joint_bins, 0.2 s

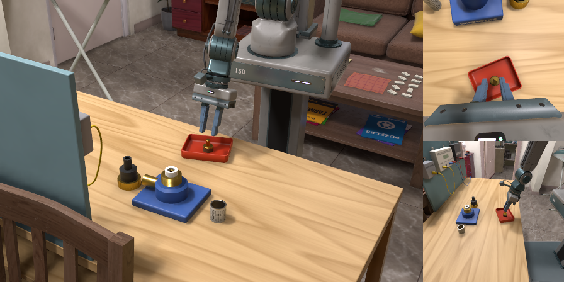R joints 1 35 -5 134 -18 -7 19, 481 -37 71, 31 -3 -95, -9 -100 0, 27. Torso joints 557. Base. Camera 1674 485 787, -80 -34 -50, -40 92 1

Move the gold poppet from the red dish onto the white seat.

125 127 123 136 129 118 126 62 128 128 128 128
